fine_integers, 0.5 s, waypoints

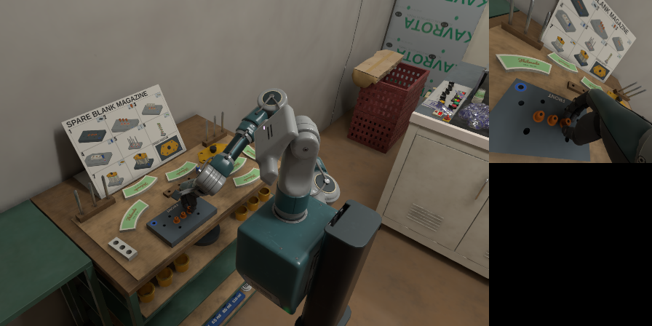R 453 -63 56, 3 0 -100, 96 -28 3, 12, tips 14 32 125, 24 60 126, 6 59 125, -10 43 55, -22 42 51. Base. Camera -206 537 936, 47 -64 -61, -78 -62 5
45278,-6327,5581,24952,18796,382,1236,1436,3174,12485,2429,5960,12602,568,5861,12532,-1009,4345,5548,-2199,4220,5065,0,0,0

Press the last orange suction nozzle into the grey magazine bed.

46082,-6671,7943,25044,18877,276,2153,1534,2842,12384,2333,6524,12503,566,6460,12533,-993,4089,6427,-2075,3900,5830,-18,14,5
